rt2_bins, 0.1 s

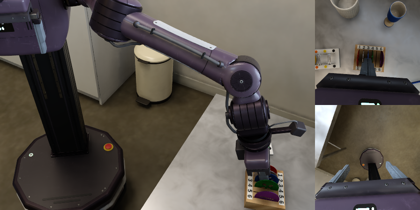R 372 62 318, 0 0 -100, 0 -100 0, 110. L 582 595 58, 12 32 -94, 94 -34 0, 0. Camera 1004 284 735, -71 10 -70, 13 99 0

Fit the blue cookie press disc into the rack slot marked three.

0 128 128 128 128 128 128 0 128 128 126 128 128 128 255
